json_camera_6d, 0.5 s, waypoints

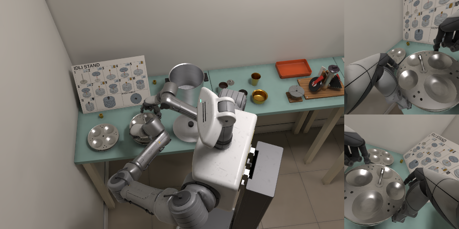R -121 2 1827, -2 71 71, -92 -28 26, 64, tips 10 -3 134, 14 106 135, 7 47 76, -11 44 68. L -169 114 1749, 9 44 89, 96 19 -19, 67, tips 10 5 133, 14 -108 134, 7 -47 76, -11 -44 67. Base. Camera 1564, -5 -59 -81
{"right": {"position": [-0.121, 0.002, 1.827], "rotation": [-0.382, 0.649, -0.658, -0.924, -0.284, 0.257], "gripper": 0.064, "thumb": [0.010, -0.003, 0.134], "index": [0.014, 0.106, 0.135], "middle": [0.007, 0.047, 0.076], "ring": [-0.011, 0.044, 0.068]}, "left": {"position": [-0.169, 0.114, 1.749], "rotation": [0.256, -0.875, 0.411, 0.963, 0.192, -0.190], "gripper": 0.067, "thumb": [0.010, 0.005, 0.133], "index": [0.014, -0.108, 0.134], "middle": [0.007, -0.047, 0.076], "ring": [-0.011, -0.044, 0.067]}, "base": [0.000, 0.000, 0.000]}

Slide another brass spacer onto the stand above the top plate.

{"right": {"position": [-0.115, -0.014, 1.839], "rotation": [-0.380, 0.650, -0.659, -0.925, -0.284, 0.254], "gripper": 0.068, "thumb": [0.009, -0.006, 0.134], "index": [0.016, 0.109, 0.135], "middle": [0.007, 0.047, 0.080], "ring": [-0.011, 0.043, 0.071]}, "left": {"position": [-0.174, 0.131, 1.738], "rotation": [0.260, -0.876, 0.407, 0.962, 0.196, -0.192], "gripper": 0.070, "thumb": [0.009, 0.007, 0.133], "index": [0.014, -0.110, 0.134], "middle": [0.007, -0.047, 0.079], "ring": [-0.011, -0.044, 0.070]}, "base": [0.000, 0.000, 0.000]}
